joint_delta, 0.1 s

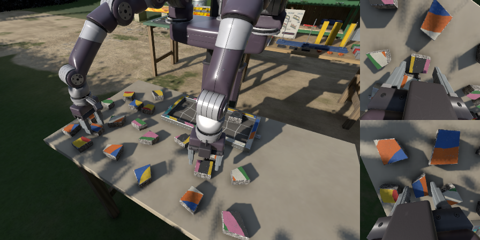R joints 11 87 3 44 0 46 72, 587 -290 837, -1 0 -100, -99 -13 1, 54. L joints -1 70 11 69 0 30 15, 541 182 857, 0 0 -100, 25 -97 0, 72. Torso joints 829. Base. Camera 874 291 1322, -66 -39 -64, -50 86 -1

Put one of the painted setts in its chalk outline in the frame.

R500505500497500496500500 L500531499476497494503500 B500500500
